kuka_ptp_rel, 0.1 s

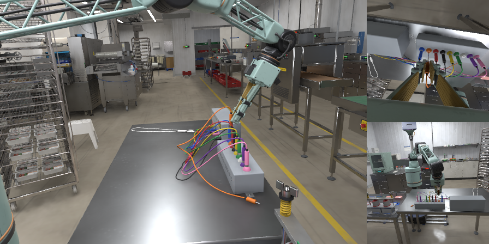R joints 65 74 41 12 93 23, 493 -808 190, -1 51 -86, -100 0 0, 12. Torso joints 341. Base. Camera -520 -578 473, 96 -1 -27, -3 -100 -6

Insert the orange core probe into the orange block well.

PTP_REL {A1 0.04, A2 0.05, A3 0.04, A4 -0.01, A5 -0.08, A6 -0.06}
GRIP(0.0)
